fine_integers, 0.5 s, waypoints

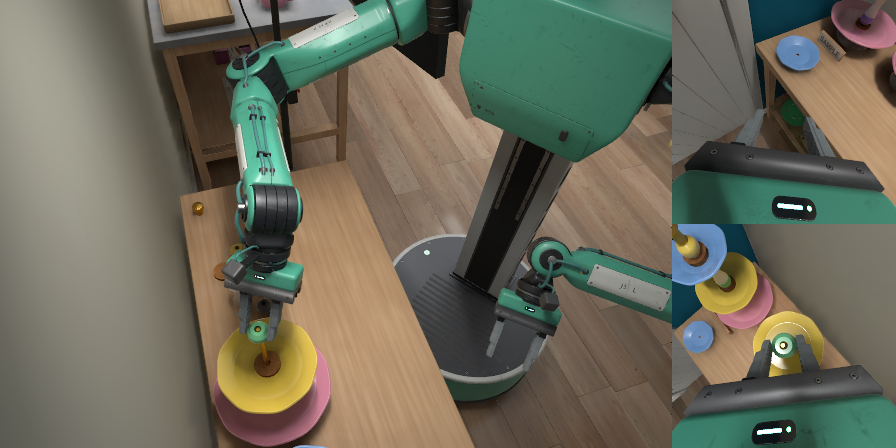R 742 -151 298, 48 19 -85, 39 -92 1, 36. L 436 195 120, 70 17 -70, 23 -97 -1, 59. Base. Camera 956 170 1051, -48 -37 -79, -62 79 1
74168,-15102,29815,-28797,-5886,-8097,3593,43641,19478,12016,-27916,-3194,-11789,5936,0,0,0

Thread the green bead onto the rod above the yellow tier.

74128,-15101,26568,-28797,-5887,-8100,2600,43656,19492,12005,-27907,-3187,-11788,5936,14,43,8
